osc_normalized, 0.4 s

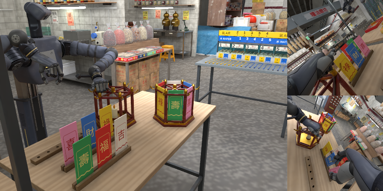R 443 -346 352, 0 0 -100, 87 49 0, 31, tips 15 24 124, 23 70 125, 6 70 126, -10 40 66, -21 40 59. L 542 -111 202, 39 -40 -83, -57 60 -56, 0, tips 55 -100 78, 23 -47 57, 5 -45 53, -12 -42 46, -29 -43 46. Base. Camera 1205 -1152 652, -34 87 -34, 93 36 -1

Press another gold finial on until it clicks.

[0.000, 0.000, 0.000, 0.000, 0.000, 0.000, 0.35, 0.000, 0.000, 0.000, 0.000, 0.000, 0.000, 0.000, 0.000, 0.000, 0.000, 0.000, 0.000, 0.000, 0.000, 0.000, 0.155, 0.048, 0.190, 0.000, 0.000, 0.000, 1.00, 0.000, 0.000, 0.000, 0.000, 0.000, 0.000, 0.000, 0.000, 0.000, 0.000, 0.000, 0.000, 0.000, 0.000, 0.000, 0.000, 0.000, 0.000]
